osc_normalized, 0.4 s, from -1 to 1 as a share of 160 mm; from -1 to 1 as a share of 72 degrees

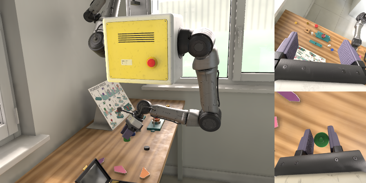R 51 142 90, -37 50 -78, 80 59 0, 34. L 419 361 615, 33 -75 -57, -91 -40 0, 94. Base. Camera -1009 -395 620, 89 39 -25, 39 -92 -4

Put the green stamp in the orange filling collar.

[0.486, -0.045, 0.346, -0.002, 0.001, -0.139, 0.40, 0.000, 0.000, 0.000, 0.000, 0.000, 0.000, -1.00, 0.000, 0.000, 0.000]
